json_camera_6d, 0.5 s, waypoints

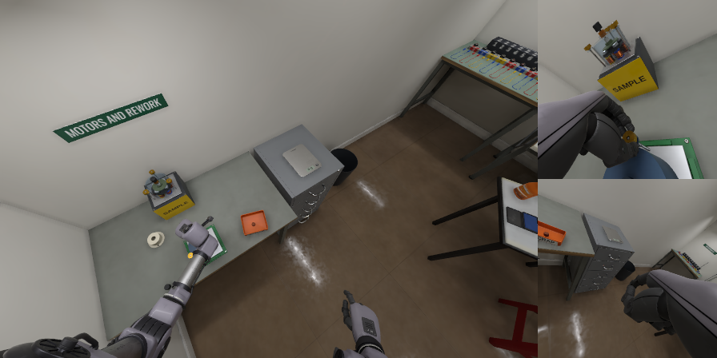R 261 452 632, 0 50 86, 31 -82 48, 0, tips 32 78 94, 26 110 121, 5 41 64, -11 37 59, -27 36 54. L -359 248 912, 0 51 86, 86 44 -26, 17, tips 15 -31 124, 22 -61 125, 5 -63 125, -11 -40 59, -27 -38 54. Base. Camera 1019, 0 -50 -87
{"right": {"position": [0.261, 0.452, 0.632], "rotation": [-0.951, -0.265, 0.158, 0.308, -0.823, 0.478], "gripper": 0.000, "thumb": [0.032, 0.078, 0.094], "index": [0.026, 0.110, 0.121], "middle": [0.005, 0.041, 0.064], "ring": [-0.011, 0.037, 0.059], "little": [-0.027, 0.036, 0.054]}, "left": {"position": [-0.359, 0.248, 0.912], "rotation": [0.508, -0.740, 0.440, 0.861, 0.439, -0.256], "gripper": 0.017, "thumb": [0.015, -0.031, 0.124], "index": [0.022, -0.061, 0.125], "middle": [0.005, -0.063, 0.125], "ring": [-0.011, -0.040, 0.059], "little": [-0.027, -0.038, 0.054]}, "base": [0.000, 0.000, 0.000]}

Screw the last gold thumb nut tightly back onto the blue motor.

{"right": {"position": [0.260, 0.452, 0.632], "rotation": [-0.951, -0.264, 0.158, 0.308, -0.823, 0.477], "gripper": 0.000, "thumb": [0.032, 0.078, 0.094], "index": [0.027, 0.110, 0.121], "middle": [0.005, 0.040, 0.064], "ring": [-0.011, 0.038, 0.058], "little": [-0.027, 0.036, 0.054]}, "left": {"position": [-0.360, 0.249, 0.911], "rotation": [1.000, -0.011, 0.005, 0.012, 0.866, -0.500], "gripper": 0.002, "thumb": [0.016, -0.046, 0.119], "index": [0.022, -0.055, 0.123], "middle": [0.005, -0.054, 0.122], "ring": [-0.012, -0.041, 0.056], "little": [-0.027, -0.039, 0.052]}, "base": [0.000, 0.000, 0.000]}
